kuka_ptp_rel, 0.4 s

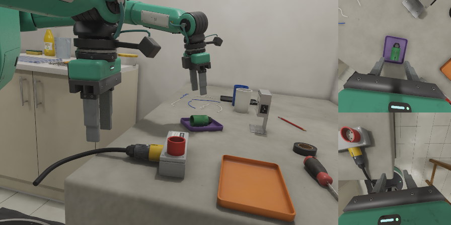R joints 55 101 -54 138 93 -85 66, 342 -435 946, 4 -1 -100, -46 -89 -1, 50. L joints 100 -4 -103 60 -85 77 -119, 702 -116 955, 22 -1 -98, -5 -100 0, 58. Torso joints 572. Camera 290 -872 1106, 37 89 -27, 93 -36 8

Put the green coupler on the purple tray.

END
